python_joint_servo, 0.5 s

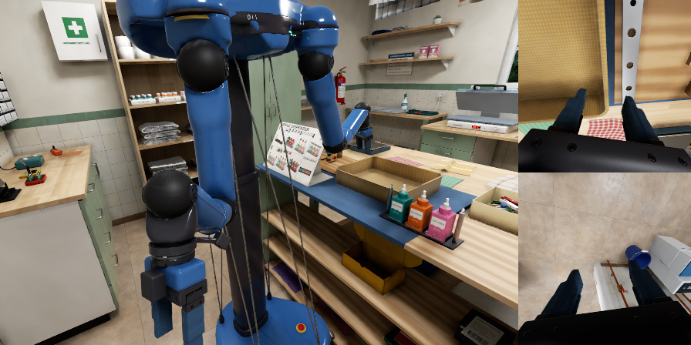R joints 46 -3 134 0 -112 34, 326 -471 181, 22 -23 -95, 96 20 18, 69. L joints 97 24 90 2 -100 -33, 22 755 143, 1 25 -97, -90 43 11, 54. Torso joints 796. Base. Camera 628 -549 555, -70 62 -36, 68 73 -5
right.servo_j([0.804, -0.052, 2.332, -0.001, -1.952, 0.588])
right.gripper.move(0.069)
left.servo_j([1.694, 0.420, 1.575, 0.040, -1.741, -0.569])
left.gripper.move(0.054)
torso.move(0.796)
base.move(0.000, 0.000, 0.000)

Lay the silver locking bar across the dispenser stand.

right.servo_j([0.804, -0.052, 2.331, -0.002, -1.952, 0.588])
left.servo_j([1.775, 0.631, 1.041, 0.002, -1.638, -0.403])
